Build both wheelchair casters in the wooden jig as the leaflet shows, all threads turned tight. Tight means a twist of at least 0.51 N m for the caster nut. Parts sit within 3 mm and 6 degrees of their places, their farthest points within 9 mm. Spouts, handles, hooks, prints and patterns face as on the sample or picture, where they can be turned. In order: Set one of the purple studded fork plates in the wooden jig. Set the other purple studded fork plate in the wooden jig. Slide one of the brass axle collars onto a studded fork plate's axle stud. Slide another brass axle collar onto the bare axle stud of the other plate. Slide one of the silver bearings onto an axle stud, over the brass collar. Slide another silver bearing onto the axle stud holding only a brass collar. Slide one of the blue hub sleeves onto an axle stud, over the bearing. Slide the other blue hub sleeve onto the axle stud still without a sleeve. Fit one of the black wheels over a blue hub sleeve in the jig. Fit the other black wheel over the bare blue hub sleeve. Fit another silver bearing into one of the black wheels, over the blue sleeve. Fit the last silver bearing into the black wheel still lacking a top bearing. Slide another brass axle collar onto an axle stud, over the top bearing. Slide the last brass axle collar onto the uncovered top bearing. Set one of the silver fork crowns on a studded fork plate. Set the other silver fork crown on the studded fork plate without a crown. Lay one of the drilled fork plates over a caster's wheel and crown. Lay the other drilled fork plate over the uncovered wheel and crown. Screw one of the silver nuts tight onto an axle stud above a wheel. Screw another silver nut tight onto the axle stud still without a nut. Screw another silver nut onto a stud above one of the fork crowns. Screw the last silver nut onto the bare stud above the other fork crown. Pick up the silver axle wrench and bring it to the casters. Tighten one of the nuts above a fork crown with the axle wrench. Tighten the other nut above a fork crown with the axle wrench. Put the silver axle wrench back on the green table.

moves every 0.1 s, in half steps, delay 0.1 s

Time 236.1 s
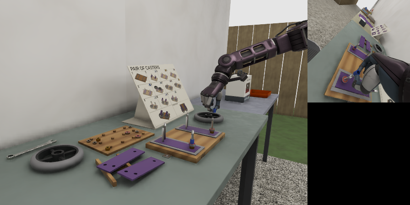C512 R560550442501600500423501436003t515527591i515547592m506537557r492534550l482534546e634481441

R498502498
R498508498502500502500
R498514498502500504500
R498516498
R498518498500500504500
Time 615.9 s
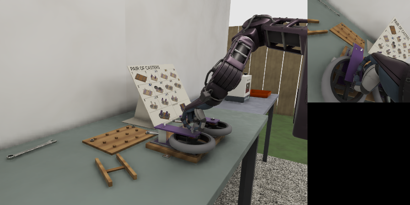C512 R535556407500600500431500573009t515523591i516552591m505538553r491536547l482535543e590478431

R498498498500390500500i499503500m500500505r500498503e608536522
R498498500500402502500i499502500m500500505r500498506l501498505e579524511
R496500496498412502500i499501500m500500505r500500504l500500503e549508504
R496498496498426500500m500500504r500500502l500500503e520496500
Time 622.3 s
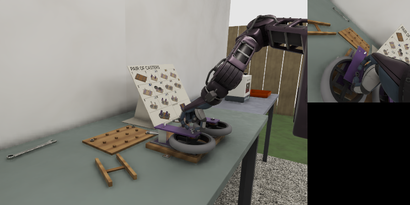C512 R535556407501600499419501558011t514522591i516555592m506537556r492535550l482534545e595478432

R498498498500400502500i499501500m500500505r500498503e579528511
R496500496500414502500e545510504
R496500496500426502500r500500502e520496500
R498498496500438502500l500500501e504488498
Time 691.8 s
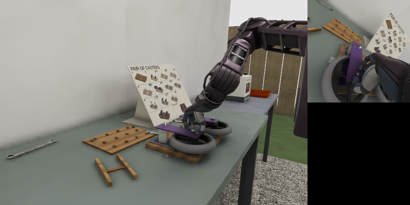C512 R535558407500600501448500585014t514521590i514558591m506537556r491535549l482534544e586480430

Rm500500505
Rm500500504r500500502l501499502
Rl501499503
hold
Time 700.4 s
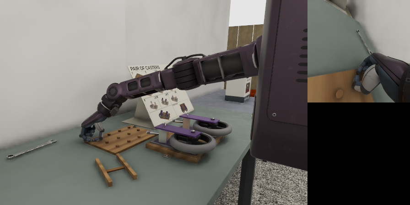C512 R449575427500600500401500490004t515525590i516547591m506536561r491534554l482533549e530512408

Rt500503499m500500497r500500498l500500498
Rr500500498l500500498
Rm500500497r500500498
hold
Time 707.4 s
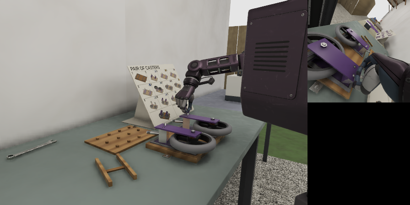C512 R538556460500600499435500424004t514526591i515547592m506538553r492536547l482535543e609499452

R502498500500590500500
R500498498500578500500e536450495
R498498498500566502500
R500498498500556502500
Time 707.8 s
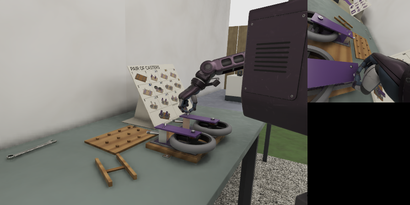C512 R539556461501600500403501477004t514526591i515547592m506538553r492536547l482535543e621491451

R500500498498550500500
R500500498498546500500e498472496
R500500498500546500500
R502500498500552498500
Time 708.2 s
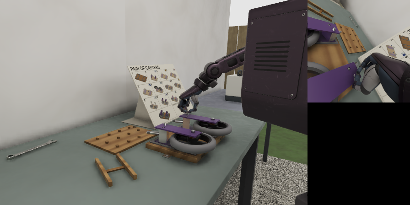C512 R539556461500600500401500514004t514526591i515547592m506538553r492536547l482535543e621482451

R502500500500558498500
R500500500500570500500
R500500500502580502500
R500500500502592500500
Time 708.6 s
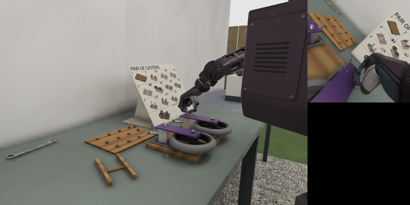C512 R540556461501600499415501552004t514526590i515547592m506538553r492536547l482535543e621485451

R500500498500602500500e434504506
R500500496500608500500e406468500
R500500496500608498500e384438488
R502500496500610498500e371428473
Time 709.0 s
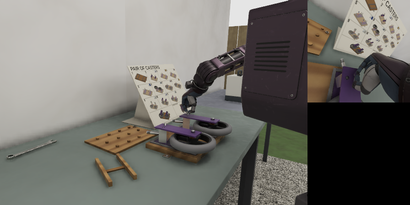C512 R540556461500600499468501595004t514526590i515547592m506538553r492536547l482535543e609486452

R502500496502604498500e382436464
R502498498502568498500e423458471
Rt502506498i502492494
R502498498500506498500
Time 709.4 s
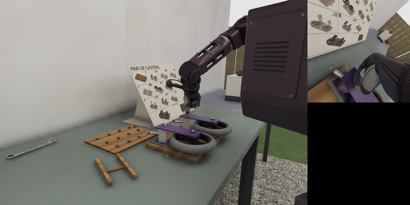C512 R540556461500600500535500594003t514526590i515546592m506538552r492536547l482535543e587474446

hold
hold
Rt500503499i500496498
R498498498t499500500i499500500e496490496
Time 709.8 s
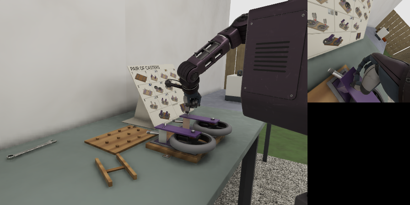C512 R540556461500600500536500593004t515526590i517546592m506538552r492536547l482535543e587473446

Rt500498500i500502500e496492496
R500498500500492500500t500496500i500504500
R500500500500454500500t500494499i500509499m500499502r500500501l500500501e526488504
R498500500500414502500i498508500m500499505r500499504l500498504
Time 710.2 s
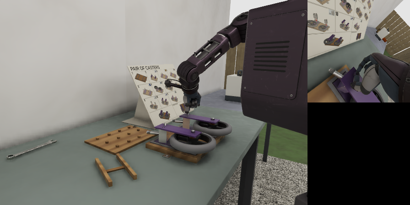C512 R540556461500600499530500595008t515523590i517549592m506538553r492536547l482535543e588471446

R498500498498390502500t500501500i498505500r500499503l500499503e599514525
R498498498498384500500m500500505r500497504l501498504e629552533
R498498500500386502500m499500505r500499503l501499503e627556523
R498500502500390502500r500499503e599536507
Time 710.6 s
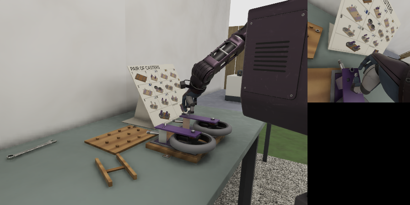C512 R540556461501600499456502590012t514522590i515556592m506537558r492534552l482533547e610478451

R496500498500398502500m500499503e570520500
R496500498500412502500r500500502l500500501e544516498
R498498498500428502500m500500501l500500501e530514499
R498498500500438502500e516514501
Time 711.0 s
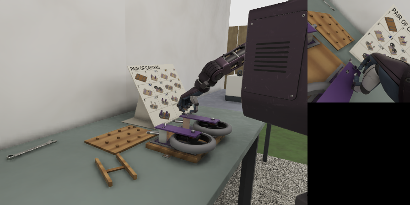C512 R539556461501600499409501542010t514523590i515556592m505536562r492533554l482533549e620481451

R496498498500444502500e512516501
R498500498500450502500
R498498498500450500500
R498500496502446500500
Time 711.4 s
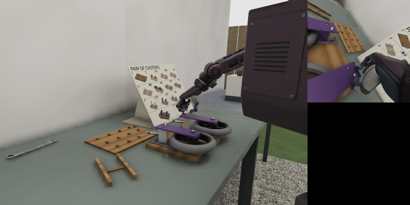C512 R539556461500600499400500509010t514523590i515556592m505537562r492534555l482533550e621484451

R497500494500438500500
R498500496500428500500
R497500494500412500500
R497500494500398502500e430530504
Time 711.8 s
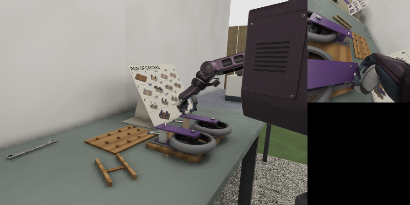C512 R539556461501600499409500459010t514523590i515556592m505537562r492534555l482533550e617497452

R499500494500388502500e406508502
R499500494500392500500e399490495
R499498494502430500500
R500496498502472500500
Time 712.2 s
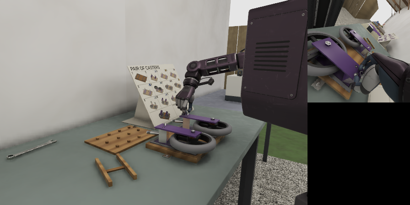C512 R539556460500600499459499409011t514523590i515556592m505537562r492534555l482533550e600497452

hold
hold
hold
R498498496t500498500i500501500
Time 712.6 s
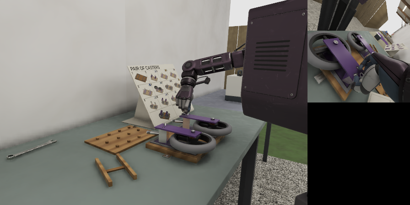C512 R539556460500600499465499406011t514523590i515556592m505537562r492534555l482533550e600497452

R498494496
R498488498
R496484498e496486500
R488482495e484480501
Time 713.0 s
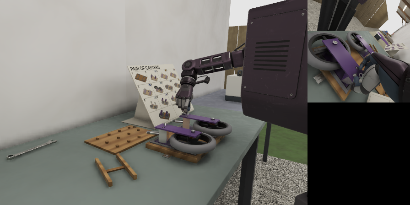C512 R539555460500600499464499407013t514521590i515557592m505537562r492534555l482533550e599496452

R481484494502498498500e480480496
R479486494e476486496
R482490496502498500500e482488496
R490494497
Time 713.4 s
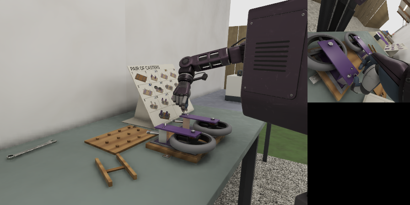C512 R536552460501600500465500406013t514521590i515557592m505537562r492534555l482533550e596493451

hold
hold
R500504496500496500500
R500508496500492500500e486492497
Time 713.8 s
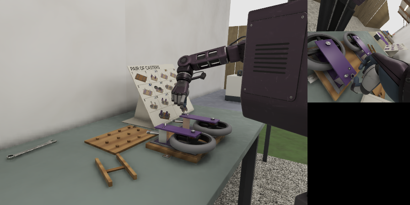C512 R534551460500600501466501406013t514521590i515557592m505537562r492534555l482533550e595492451

R498516496498486500500e473488492
R498520496498484500500e465488491
R500522498500486500500e475496492
R500522498502490500500e480504496
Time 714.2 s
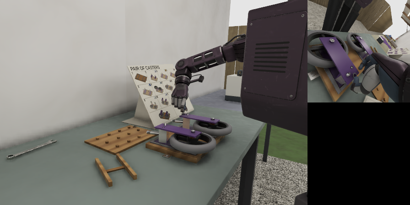C512 R534555459500600499475500403013t514521590i515557592m505537562r492534555l482533550e590490450

R500520498e488508497
R500512498500498500500
hold
R500502496i499501500
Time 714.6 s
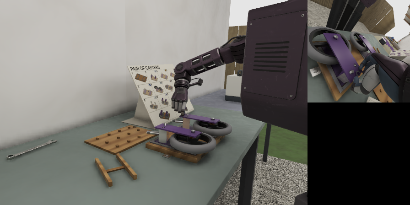C512 R534558459500600500479500402013t514521590i515557591m505537562r492534555l482533550e587491449

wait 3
R498502498
hold
R500504498i499501501
hold
Ri499502502
hold
Rt499500501
Rt500505500i500496501
hold
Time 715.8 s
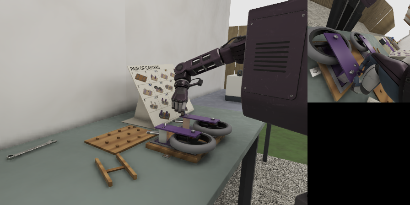C512 R534559459500600500479500402013t514521590i514557591m505537562r492534555l482533550e587492449

hold
Ri500496500
Ri500496501
Rt500497501i500496501
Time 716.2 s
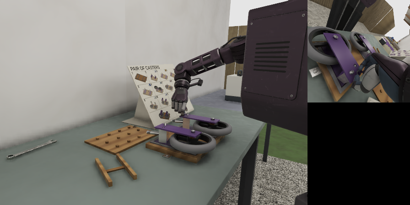C512 R534559459500600500479500402006t514526590i515553591m505537562r492534555l482533550e587492449

Ri500496501
Ri500496501
Ri500496501
R500504500t501500500i500501500
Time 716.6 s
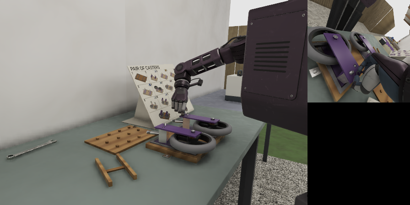C512 R534559459500600500479500402005t514524590i515548591m505537562r492534555l482533550e587492449

Rt500503499i500499499m500500499
Rt500505498i500498498m500500497r500500498l500500498
Rl501500498
Rm500500497r500500497
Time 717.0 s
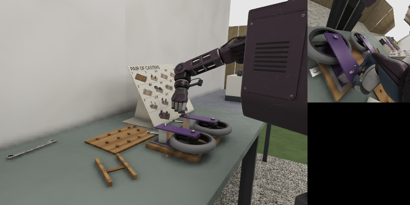C512 R534559459500600500478500402004t514526590i515548590m505537561r492534555l482533550e587492449

Ri500497500m500500497l501500498
hold
Rm500500497r500500498l500500498
hold
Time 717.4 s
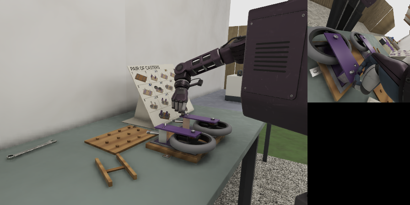C512 R535559459500600500479500402003t514526590i515548591m505537557r492533552l483533547e587492449

R500500498
R500498498m500501498r500501498l500501499
R498492498
R498484498
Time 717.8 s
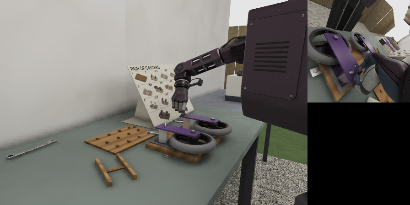C512 R535558459500600500479500402004t514526590i515548591m505537555r492534550l482533545e587492449

R502478498t501503500i501494498r499501499l500501499e502480500
R506476497e504474500
R512476499
R516478501t500505498r500501499
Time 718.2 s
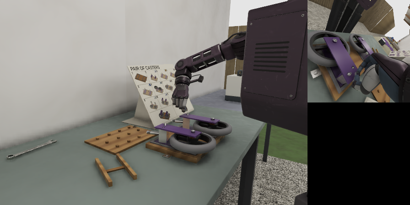C512 R535554459500600500478500402004t515526591i515547592m505538554r491535549l482535544e588488449

R518482502
R516486501
R510492499
R504496498
